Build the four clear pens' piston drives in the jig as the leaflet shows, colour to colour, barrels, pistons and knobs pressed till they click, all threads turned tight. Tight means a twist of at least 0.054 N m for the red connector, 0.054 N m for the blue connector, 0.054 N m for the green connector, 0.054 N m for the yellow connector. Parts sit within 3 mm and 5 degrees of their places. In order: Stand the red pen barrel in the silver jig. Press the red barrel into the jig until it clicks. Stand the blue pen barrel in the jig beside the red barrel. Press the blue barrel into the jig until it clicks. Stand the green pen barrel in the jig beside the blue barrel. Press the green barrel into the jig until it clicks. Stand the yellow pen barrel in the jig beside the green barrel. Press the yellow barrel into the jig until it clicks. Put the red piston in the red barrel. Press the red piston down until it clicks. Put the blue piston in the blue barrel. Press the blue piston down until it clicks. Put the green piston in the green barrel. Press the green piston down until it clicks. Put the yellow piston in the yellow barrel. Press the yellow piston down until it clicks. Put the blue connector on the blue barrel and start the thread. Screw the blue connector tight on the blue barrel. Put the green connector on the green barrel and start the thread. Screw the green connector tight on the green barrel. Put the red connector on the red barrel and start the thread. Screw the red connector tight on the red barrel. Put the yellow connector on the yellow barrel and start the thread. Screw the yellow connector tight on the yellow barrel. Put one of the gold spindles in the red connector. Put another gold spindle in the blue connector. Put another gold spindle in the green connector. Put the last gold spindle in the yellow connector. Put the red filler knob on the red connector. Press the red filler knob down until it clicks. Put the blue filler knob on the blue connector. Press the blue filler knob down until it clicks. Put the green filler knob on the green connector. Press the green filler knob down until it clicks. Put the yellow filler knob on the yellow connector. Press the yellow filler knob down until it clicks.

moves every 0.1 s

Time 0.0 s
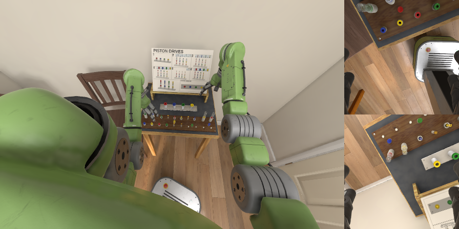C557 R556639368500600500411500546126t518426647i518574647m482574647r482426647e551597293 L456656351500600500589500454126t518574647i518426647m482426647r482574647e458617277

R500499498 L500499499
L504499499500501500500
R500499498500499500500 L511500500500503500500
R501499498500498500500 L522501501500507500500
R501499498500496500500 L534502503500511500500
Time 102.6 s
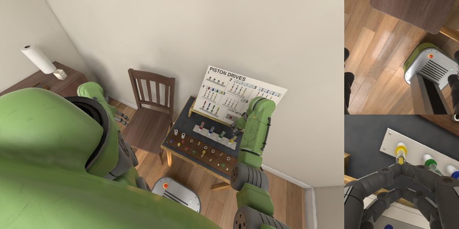C557 R593676329500600500400500504000t518495646i518505645m482505646r482494646e564630260 L411663338500600500600500505126t518574647i518426647m482426647r482574647e451619274

R474488498501478500500t500486500i500514501m500514500r500487500
R459491499500477500500t500486501i500514502m500514501r500486501
R448494500500478500500
R442497500500478500500r500495501
R440501499500477500500t500499500
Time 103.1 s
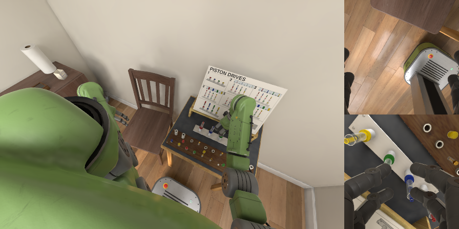C557 R568672330501600501409501460023t518480647i518519647m482519647r482480646e555630257 L411663338500600500600500505126t518574647i518426647m482426647r482574647e451619274

R440502499500477501500i500501500
R440504499499478501500
R441505498500478501500
R441507498500478501500
R442508498500478501500
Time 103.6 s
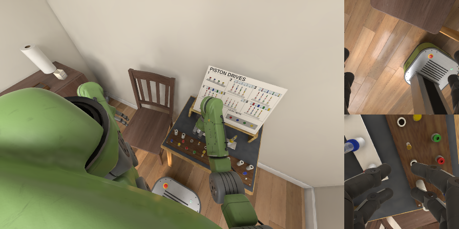C557 R536675329500600500433500426023t518480647i518520647m482519647r482480647e544632255 L412663338500600500600500505126t518574647i518426647m482426647r482574647e451619274

R443509498500478501500
R443512498500478501500
R444514498501478500500
R445517497501478501500
R449521497500478501500
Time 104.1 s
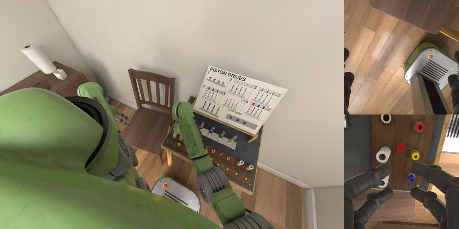C557 R508682328501600500465500406023t518480647i518520647m482519647r482480647e533632256 L412663338500600500600500505126t518574647i518426647m482426647r482574647e452619274

R455524497500478501500e482493504 Le500501501
R466524497501478501500
R477524496501478501500
R488521497501481501500
R495515498501486501500
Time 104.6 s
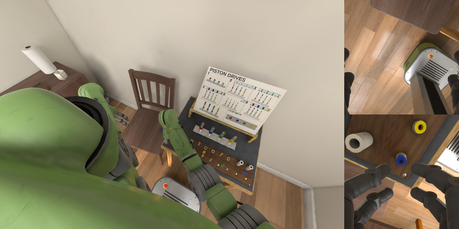C557 R492697327501600500506500400023t518480647i518520647m482520647r482480647e526632258 L412664338500600500600500505126t518574647i518426647m482426647r482574647e452620274

R499510498501493501500
R500506498
R501503499
R501500499500500500500
hold
hold
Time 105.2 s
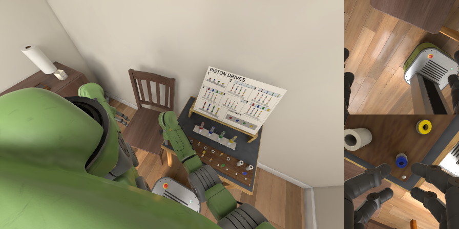C557 R491699327500600500510500401023t518480647i518520647m482520647r482480647e526632258 L412664338500600500600500505126t518574647i518426647m482426647r482574647e452620274

hold
R501507499
R502515500
R502514500
R501507500t500503500i500496500m500497500r500503500
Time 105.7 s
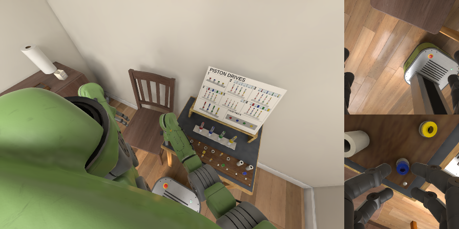C557 R492704327500600500510500401023t518480647i518520647m482520647r482480647e526633258 L412664338500600500600500505126t518574647i518426647m482426647r482574647e452620274

R500504498t500505500i500494500m500495500r500505500
R500502498m500495500r500505500
Rt500505500i500494500m500495500r500505500
R501500499t500505500i500499499m500495500r500505500
Rt500505500m500495500r500505500
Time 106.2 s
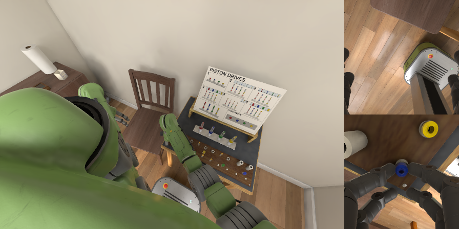C557 R492705327500600500510500401012t518486647i518515647m482513647r482487647e526633258 L412664338500600500600500505126t518574647i518426647m482426647r482574647e452620274

Rt500499500m500495500r500505500
Rm500495500r500505500
Ri500499500m500494500r500505500
Rm500495500r500505500
Rt500506498i500494498m500495497r500505497
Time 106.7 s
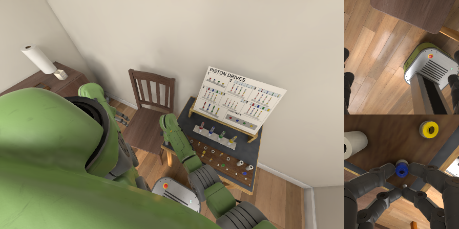C557 R492705327500600500510500401015t518485647i518516647m482507647r482493647e526633258 L412664338500600500600500505126t518574647i518426647m482426647r482574647e452620274

Rt500511496i500487495m500489494r500512494
Rt500514495i500482493m500484491r500516491
R500498499500498500500t500512495i500483493m500485492
R501493497500490500500
R502486496500481500500
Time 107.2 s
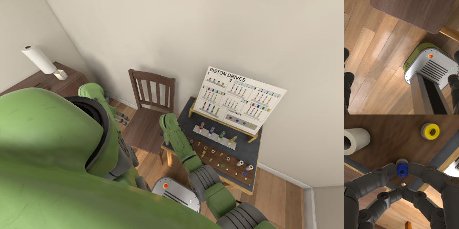C557 R492703326500600500520500402010t518488646i518514646m482505646r482494646e526633258 L412664338500600500600500505126t518574647i518426647m482426647r482574647e452620274

R505475496500476500500
R510464497500476500500
R520460499500476500500
R529460501500476500500
R539464503500476500500
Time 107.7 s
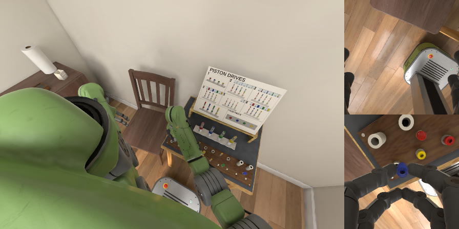C557 R500687326500600501557501418010t518488646i518514646m482505646r482494646e530631255 L412664338500600500600500505126t518574647i518426647m482426647r482574647e452620274

R545469504500476500500
R549474505499476499500
R551478505499476499500
R553482506500476499500
R554486506500475499500
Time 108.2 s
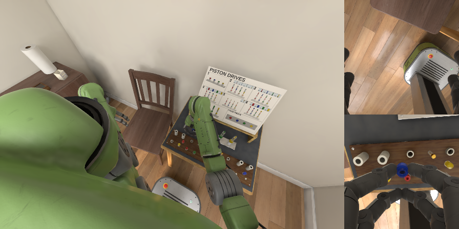C557 R528673330500600501589501454010t518488646i518514646m482505646r482494646e539626255 L412664338500600500600500505126t518574647i518426647m482426647r482574647e452620274

R555489507500475499500
R554491507500476500500
R552495507500476500500
R547498506500476499500
R539500505500476499500
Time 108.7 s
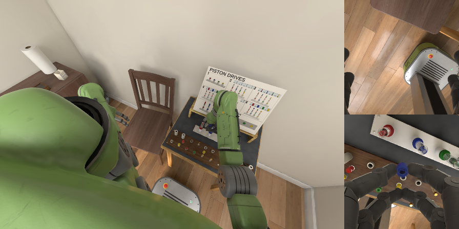C557 R555670334499600500600501497010t518488646i518514646m482505646r482494646e549620258 L411664338500600500600500505126t518574647i518426647m482426647r482574647e451620274

R531502504500476499500
R522504503501479499500
R515506501501484500500
R508506499500492500500
R503504499
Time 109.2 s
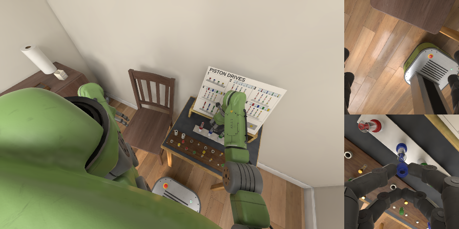C557 R564673336500600500597501525010t518488646i518514646m482505646r482494646e553619260 L411664338500600500600500505126t518574647i518426647m482426647r482574647e451620274

hold
hold
hold
R499504500
R498509502
R498512501
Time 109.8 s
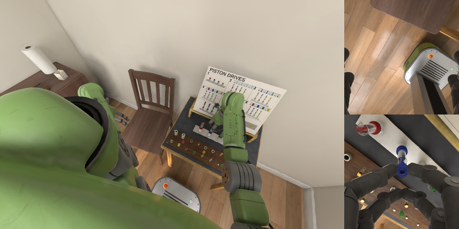C557 R563675337500600500597500525010t518488646i518514646m482505646r482494646e552620261 L411664338500600500600500505126t518574647i518426647m482426647r482574647e451620274

R499512499
R500510498
R500507499
R500504499
R500502499
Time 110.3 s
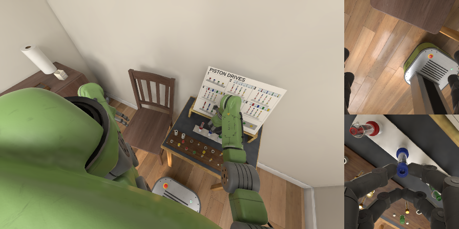C557 R563680337500600500597500525010t518488646i518514646m482505646r482494646e552622260 L411664338500600500600500505126t518574647i518426647m482426647r482574647e451620274

hold
hold
R499500499500511500500t500514494i500478490m500481490r500519490
R497500499500524500500t500515493i500477489m500480489r500520489
R494500499500539500500
R492500500500550500500
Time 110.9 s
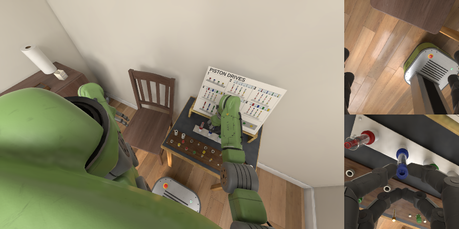C557 R561680337500600500600500492009t518489646i518514646m482505645r482495645e552623260 L411664338500600500600500505126t518574647i518426647m482426647r482574647e451620274

R492500502500556500500
R493500503500557500500
R494499504500556500500
R495500506500556500500
R497500507500557500500
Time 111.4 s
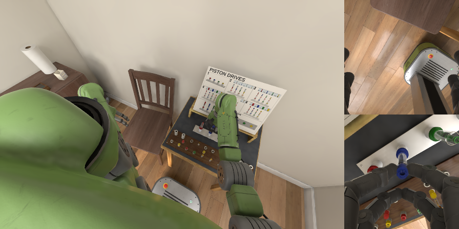C557 R558680339500600500544500410008t518489646i518514646m482505645r482495645e551626263 L411664338500600500600500505126t518574647i518426647m482426647r482574647e451620274

R498499507500557500500
R500500508500557500500
R502500508501557500500
R504499507501556500500
R506500506500556501500
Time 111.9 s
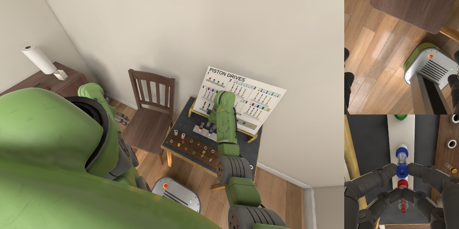C557 R558680344500600500444500417009t518489646i518514646m482505645r482495645e551627267 L411664338500600500600500505126t518574647i518426647m482426647r482574647e451620275

R507500505500556501500
R508499504500557500500
R509499502500557500500
R509500500501557500500
R509499498501556499500
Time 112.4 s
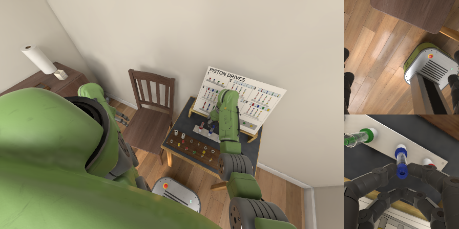C557 R562680346499600500400499507009t519489646i518514646m482505645r482495645e553627269 L411664338500600500600500505126t518574647i518426647m482426647r482574647e451620275

R509499496500556500500
R508500495500557500500
R507500494500557500500
R506500492500557500500
R505499491500557500500
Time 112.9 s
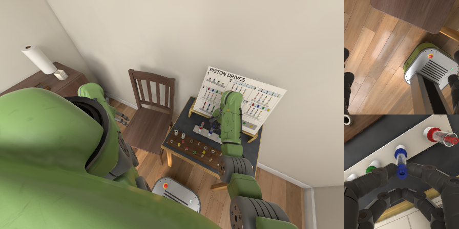C557 R566680343500600500455500589008t518489646i518513646m482505645r482495645e554630268 L411664338500600500600500505126t518574647i518426647m482426647r482574647e451620274

R502500490500557500500
R500500490500556500500
R498500490500556500500
R497500491500554500500
R497500493500545500500
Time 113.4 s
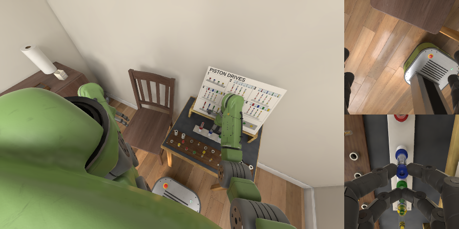C557 R566680339500600500554500584008t518489646i518513646m482505645r482495645e554634264 L411664338500600500600500505126t518574647i518426647m482426647r482574647e451620274

R497500495500533500500t500511495i500483493m500485492r500515492
R498498496500518500500t500504499i500494498m500495498r500505498
Rt500499500i500501500m500501500r500499500
R501498499500501500500t500499500i500501500m500501500r500499500
Rt500498500i500501500m500502500r500498500
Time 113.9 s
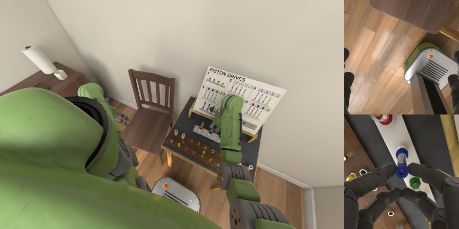C557 R565680337500600500577500564012t518487647i518515646m482507646r482493646e553635263 L411664338500600500600500505126t518574647i518426647m482426647r482574647e451620274

Rt500498500i500502500m500502500r500498500
Rt500495500i500506500m500507500r500493500
Rt500494499m500510500r500490500
Rt500497500i500504500
Ri500500501m500507501r500494501
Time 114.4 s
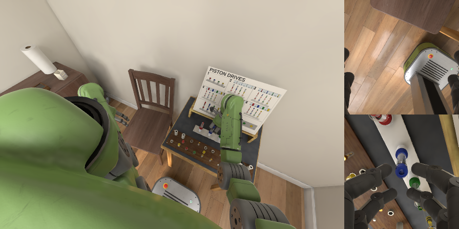C557 R565680337500600500577500564024t518481646i518521646m482515646r482484646e553635263 L411664338500600500600500505126t518574647i518426647m482426647r482574647e451620274

R500499499500497500500i500498500
R502499501500482500500
R504499503500464500500r500499500
R505499505500451500500
R504499507501444500500
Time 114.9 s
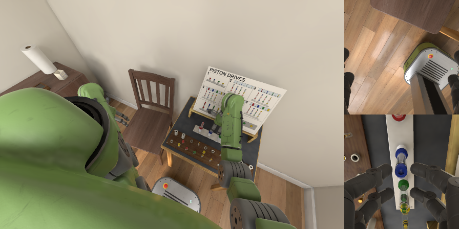C557 R566680339500600500550500587021t518481647i518519647m482519647r482482647e554633265 L411664338500600500600500505126t518574647i518426647m482426647r482574647e451620274

R502499508501441500500
R500499508500441500500
R498499508500441500500
R496499507500441500500
R494500505500441500500
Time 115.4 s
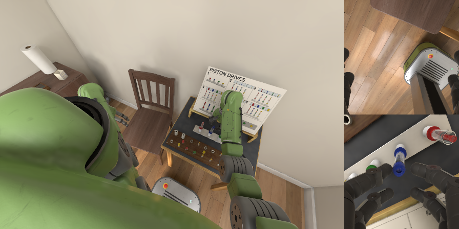C557 R565680344500600500438500578021t518481647i518519647m482519647r482481647e554629268 L411664338500600500600500505126t518574647i518426647m482426647r482574647e451620274

R493499504501441500500
R492499502501441500500
R491499500500441500500
R492499498500440500500
R492499497500441500500
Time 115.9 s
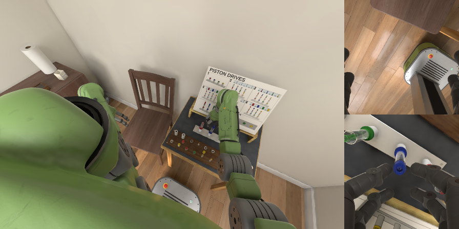C557 R561680345500600500402500481021t518481647i518519647m482519647r482481647e552627269 L411664338500600500600500505126t518574647i518426647m482426647r482574647e451620274

R493499495500441500500
R493500493500441500500
R495499492501441500500
R496499490500441500500
R498499490500441500500
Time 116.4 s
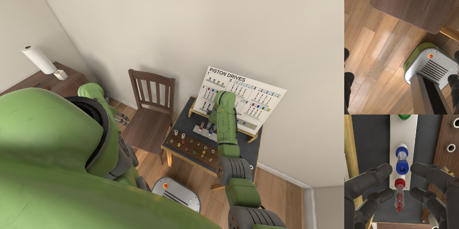C557 R558680342500600500472500404021t518481647i518519647m482519647r482481647e551627266 L411664338500600500600500505126t518574647i518426647m482426647r482574647e451620274

R500499490500441500500
R503500490500440500500
R505500490500440500500
R506499492500441500500
R507499493500441500500
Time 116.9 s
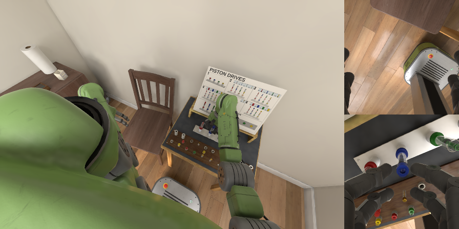C557 R559680338500600500572500431021t518481647i518519647m482519647r482481647e551625261 L411664338500600500600500505126t518574647i518426647m482426647r482574647e451620274

R508499495500441500500
R508500496500442500500
R508499498500450500500
R506499498500461500500
R504499499500475500500
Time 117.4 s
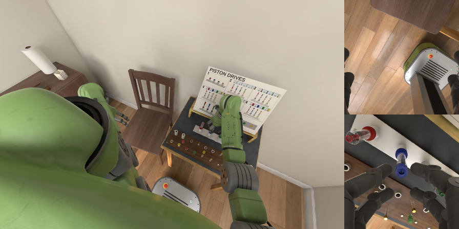C557 R563680337500600500599500512021t518481647i518519647m482519647r482481647e552622260 L411664338500600500600500505126t518574647i518426647m482426647r482574647e451620274

R502499499500487500500
hold
hold
R501500498
R502500498t500503500i500497500m500497500r500503500
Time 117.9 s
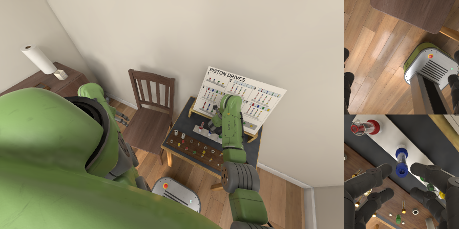C557 R563680337500600500596500529021t518481647i518519647m482519647r482481647e552622260 L411664338500600500600500505126t518574647i518426647m482426647r482574647e451620274

R502500498t500505500i500495500m500494500r500505500
Rt500505500
Rt500505500i500495500m500494500r500505500
Rt500500499i500495500m500494500r500505500
Rt500499500i500499500m500494500r500505500
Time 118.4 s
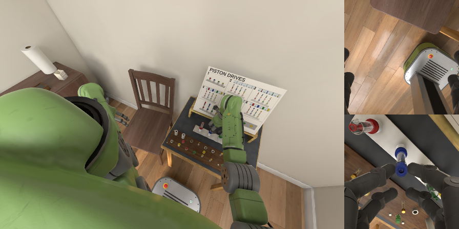C557 R564680337500600500596500529012t518486647i518514647m482512647r482487647e553622260 L411664338500600500600500505126t518574647i518426647m482426647r482574647e451620274

Rm500494500r500505500
Rm500494500r500505500
Rr500505500
Rt500504498i500494498m500495497r500504498
Rt500511496i500484494m500486492r500514493
Rt500517492i500476488m500477486r500522487
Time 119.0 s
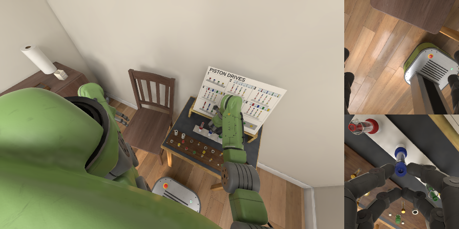C557 R564680336500600500596500529011t518486646i518513647m482505646r482493646e553622260 L411664338500600500600500505126t518574647i518426647m482426647r482574647e451620274

Rt500518491i500474486m500476485r500524485
R500499498500503500500t500518492m500476486r500524486
R499499498500509500500
R497499499501521500500i500475487
R495499499501534500500
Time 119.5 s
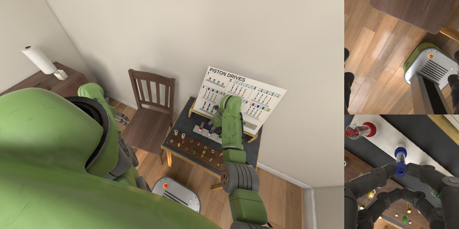C557 R563680336500600500599500514009t518487646i518512646m482504645r482494645e552623260 L411664338500600500600500505126t518574647i518426647m482426647r482574647e451620274

R493499500500546501500
R492500501500555501500
R492500503500559500500
R493499504500560500500
R495499506500560500500
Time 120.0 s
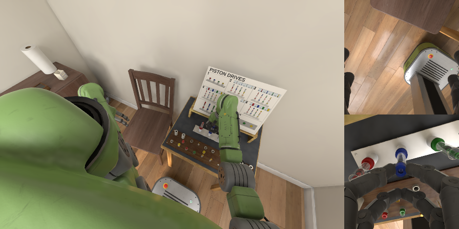C557 R559680338500600500574500433009t518487646i518512646m482504645r482494645e551626261 L411664338500600500600500505126t518574647i518426647m482426647r482574647e451620274

R496500507500560500500
R498500508500560500500
R500499508500560500500
R503500508500561500500
R505500507500560500500
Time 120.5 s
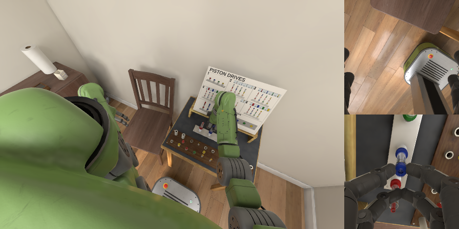C557 R558680343500600500463500407009t518487646i518512646m482504645r482494645e551627266 L411664338500600500600500505126t518574647i518426647m482426647r482574647e451620274

R506499505500560500500
R507500504500560500500
R509500503501560500500
R509499501500560500500
R509500499500560500500
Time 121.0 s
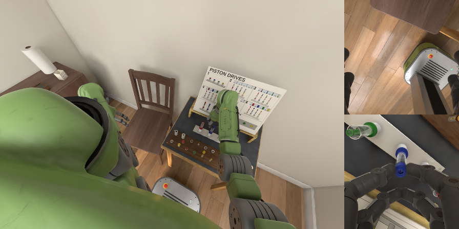C557 R562680345500600500402500480009t518487646i518512646m482504645r482494645e553627269 L411664338500600500600500505126t518574647i518426647m482426647r482574647e451620274

R509500497500560500500
R509500495500560500500
R508500493500560500500
R506500492500560500500
R505500491500560500500
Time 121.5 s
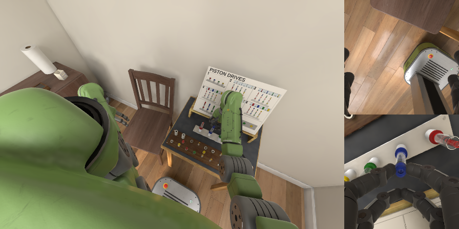C557 R566680343500600500448500585009t518487646i518512646m482504645r482494645e554630268 L411664338500600500600500505126t518574647i518426647m482426647r482574647e451620274

R503500490500560500500
R501500490500561500500
R499500490500560500500
R497500490500558500500
R496500492500548500500
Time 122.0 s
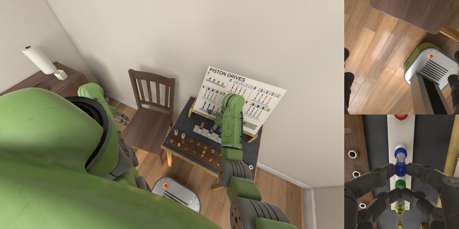C557 R566681339500600500552500585009t518487646i518512646m482504645r482494645e554634264 L411664338500600500600500505126t518574647i518426647m482426647r482574647e451620274

R497500495500534500500t500513494i500480491m500482490r500518491
R498499497500519500500t500505498i500493497m500493497r500506497
R500498498t500499500i500501500m500501500r500499500
Rt500499500i500501500m500501500r500499500
R501498499t500498500i500501500m500502500r500499500
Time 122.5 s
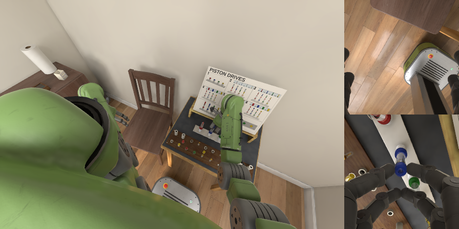C557 R565680337500600500577500564013t518485647i518514647m482506646r482492646e553635263 L411664338500600500600500505126t518574647i518426647m482426647r482574647e451620274

Rt500498500i500502500m500502500r500498500
Rt500495500i500505500m500507500r500493500
Rt500495500i500505500m500511500r500491500
Rt500497500i500503500r500492500
R500500499500497500500t500501500m500507501r500494501
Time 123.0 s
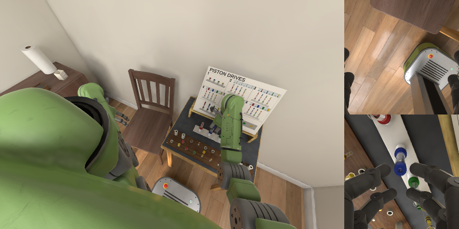C557 R565680338500600500577500564023t518479647i518519647m482515646r482484646e554635263 L411664338500600500600500505126t518574647i518426647m482426647r482574647e451620274

R502500501500482500500
R504499503500464500500m500502500
R505499505500451500500
R503499507500444500500m500501500
R501499508500441500500
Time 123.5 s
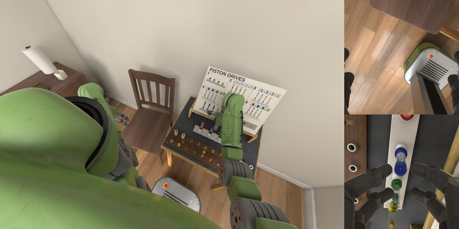C557 R567680340500600500520500598021t518481647i518519647m482519646r482481647e554632265 L411664338500600500600500505126t518574647i518426647m482426647r482574647e451620274

R499499508500441500500
R498499507501441501500
R496500506501441501500
R495499505501441500500
R494499504500441499500
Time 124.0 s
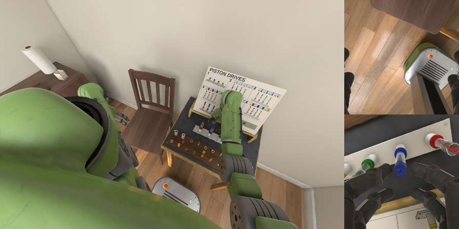C557 R565680344500600500422500563021t518481647i518519647m482519647r482481647e554629269 L411664338500600500600500505126t518574647i518426647m482426647r482574647e451620274

R492499502500441500500
R491500500500441500500
R491500498501441500500
R492499497501441500500
R493499495500441500500
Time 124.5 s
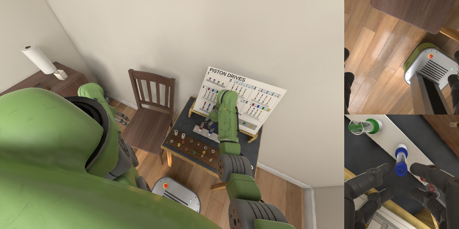C557 R561680345500600500408500460021t518481647i518519647m482519647r482481647e552627268 L411664338500600500600500505126t518574647i518426647m482426647r482574647e451620274

R493500493500441500500
R495500492500441500500
R496499491500440500500
R498499490500441500500
R500500489500441500500
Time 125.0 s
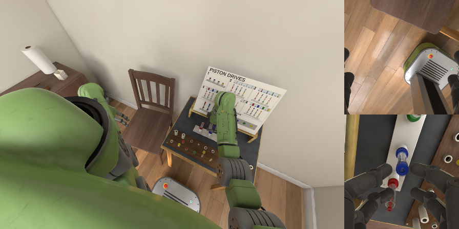C557 R558680341500600500493500400021t518481647i518519647m482519647r482481647e551627265 L411664338500600500600500505126t518574647i518426647m482426647r482574647e451620274

R503500490501441500500
R505499491501440500500
R506499491500440500500
R506499493500441500500
R508500495500441500500
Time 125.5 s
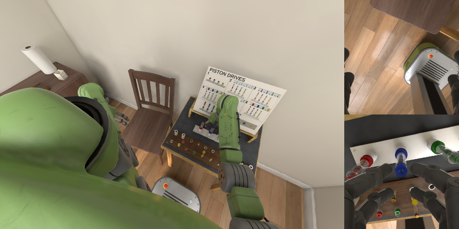C557 R560680337500600500580500439021t518481647i518519647m482519647r482481647e551626261 L411664338500600500600500505126t518574647i518426647m482426647r482574647e451620274

R509500496500443500500
R508499498500451500500
R506499499500461500500
R504500499500475500500
R502500499500487500500
